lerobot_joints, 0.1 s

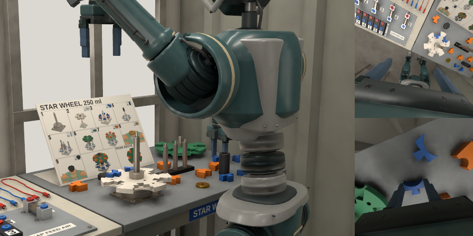R joints 67 69 -98 57 -80 61 94, 417 -596 25, 0 0 -100, -95 31 0, 49. L joints 142 27 -114 94 -45 92 -122, 402 109 464, 0 0 -100, 0 -100 0, 110. Torso joints 495. Base. Camera -471 1078 527, 54 -82 -18, -84 -55 1
{"right_j1.pos": 67.0, "right_j2.pos": 69.5, "right_j3.pos": -98.4, "right_j4.pos": 57.1, "right_j5.pos": -79.6, "right_j6.pos": 60.5, "right_j7.pos": 93.7, "right_grip.pos": 45, "left_j1.pos": 142.2, "left_j2.pos": 27.2, "left_j3.pos": -113.8, "left_j4.pos": 94.3, "left_j5.pos": -45.0, "left_j6.pos": 91.8, "left_j7.pos": -122.2, "left_grip.pos": 100, "t1.pos": 494.5, "forward.pos": 0.0, "left.pos": 0.0, "turn_left.pos": 0.0}

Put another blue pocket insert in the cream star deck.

{"right_j1.pos": 67.0, "right_j2.pos": 69.5, "right_j3.pos": -98.4, "right_j4.pos": 57.1, "right_j5.pos": -79.6, "right_j6.pos": 60.5, "right_j7.pos": 93.7, "right_grip.pos": 33, "left_j1.pos": 142.2, "left_j2.pos": 27.2, "left_j3.pos": -113.8, "left_j4.pos": 94.3, "left_j5.pos": -45.0, "left_j6.pos": 91.8, "left_j7.pos": -122.2, "left_grip.pos": 100, "t1.pos": 494.5, "forward.pos": 0.0, "left.pos": 0.0, "turn_left.pos": 0.0}
